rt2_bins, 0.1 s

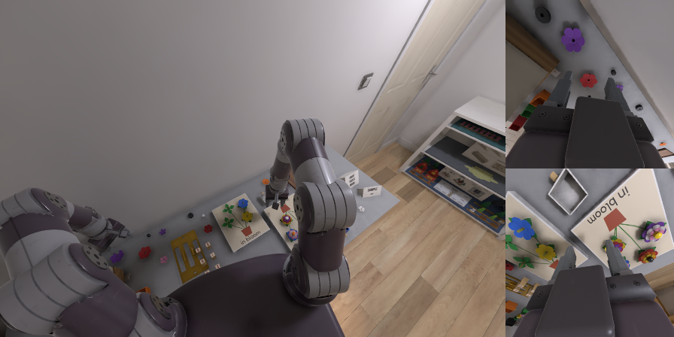R 391 -246 111, -1 0 -100, -28 -96 0, 58. L 412 418 108, 1 0 -100, 80 -60 0, 63. Base. Head -17 50. Camera 17 -22 872, 62 -19 -76, -30 -96 0

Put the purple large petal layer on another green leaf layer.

0 128 128 128 128 128 128 98 128 133 128 129 128 142 84 128 128 128 128 128
